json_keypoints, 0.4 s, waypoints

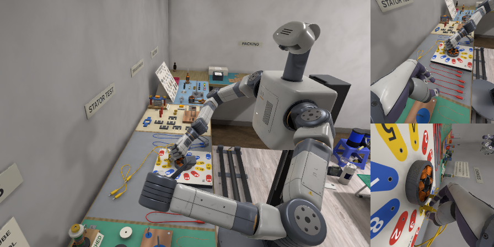R 527 -112 54, 76 -13 -63, 17 98 0, 5, tips 16 32 124, 16 62 126, 7 44 67, -10 40 60, -22 40 54. L 527 294 227, -43 -25 -87, -50 86 0, 8, tips 15 -30 125, 15 -63 125, 6 -43 74, -10 -40 66, -22 -39 60. Base. Camera 550 777 744, -9 -87 -48, -100 9 3
{"right": {"points": [435.8, -95.7, 130.2, 525.0, -124.2, 54.1, 529.4, -99.2, 54.2], "thumb": [15.8, 32.5, 124.1], "index": [15.8, 61.6, 125.5], "middle": [6.8, 44.2, 67.0], "ring": [-10.4, 40.4, 59.9], "little": [-22.0, 40.2, 53.7]}, "left": {"points": [578.5, 324.5, 331.4, 519.9, 306.1, 227.3, 534.0, 282.0, 227.4], "thumb": [14.7, -30.3, 124.7], "index": [15.2, -62.9, 125.4], "middle": [6.5, -43.5, 74.1], "ring": [-9.8, -40.2, 66.1], "little": [-21.6, -39.2, 59.7]}, "base": [0.0, 0.0, 0.000]}

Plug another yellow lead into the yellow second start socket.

{"right": {"points": [435.6, -95.6, 130.2, 525.3, -121.5, 54.1, 528.8, -101.8, 54.2], "thumb": [14.8, 36.5, 124.1], "index": [15.8, 55.1, 125.7], "middle": [5.8, 43.2, 74.0], "ring": [-10.4, 40.4, 65.9], "little": [-21.0, 39.2, 59.7]}, "left": {"points": [578.4, 324.6, 331.3, 519.7, 306.3, 227.2, 534.0, 281.9, 227.3], "thumb": [15.4, -30.2, 124.9], "index": [15.2, -63.9, 125.7], "middle": [6.3, -43.2, 74.4], "ring": [-10.0, -39.9, 66.1], "little": [-21.1, -39.1, 59.6]}, "base": [-0.1, -0.1, 0.000]}
